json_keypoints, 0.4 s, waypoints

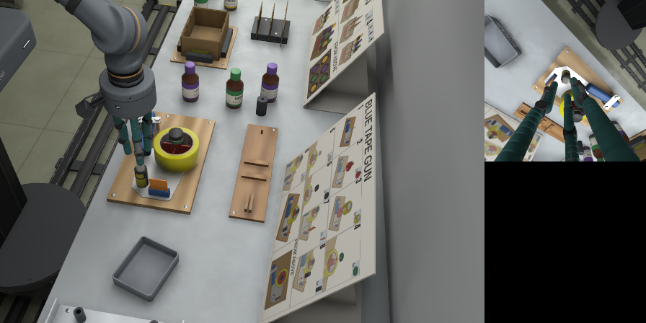R 534 -179 125, 1 1 -100, -100 9 -1, 33. Camera 816 -859 899, -6 67 -74, 99 15 6
{"arm": {"points": [532.7, -179.9, 244.9, 560.1, -181.7, 125.2, 507.7, -176.8, 124.7]}}

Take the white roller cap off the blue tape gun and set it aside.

{"arm": {"points": [530.8, -178.7, 203.1, 542.0, -178.9, 83.2, 522.1, -177.1, 83.0]}}
